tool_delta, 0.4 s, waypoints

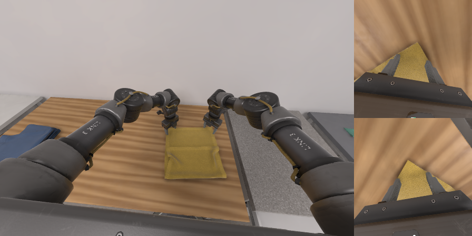R 229 672 499, 0 100 0, 72 0 -69, 66. L -43 673 493, 0 100 0, 69 0 72, 66. Base. Head 5 48. Camera 828, 0 74 67, 100 0 0

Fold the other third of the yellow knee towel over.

R500500511500500501500 L500501511500500500500 B500500500 E501500
